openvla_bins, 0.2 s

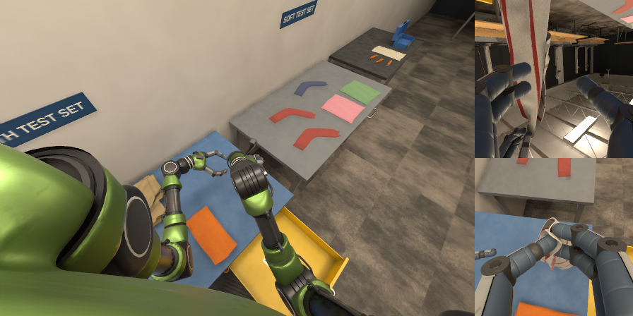R 62 4 670, 41 -9 91, 83 45 -33, 0, tips 0 -5 142, 12 7 145, -12 4 143. L -62 30 842, 96 16 24, 3 -89 45, 50, tips 0 34 146, 12 -33 147, -12 -33 147. Base. Head 20 55. Camera 1823, 0 -57 -82

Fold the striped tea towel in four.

128 128 128 128 128 128 0 128 128 128 128 128 128 128 128 128 128 128 128 128 128 128 101 128 128 128 128 128 128 128 128 128 128 128 128 128 128
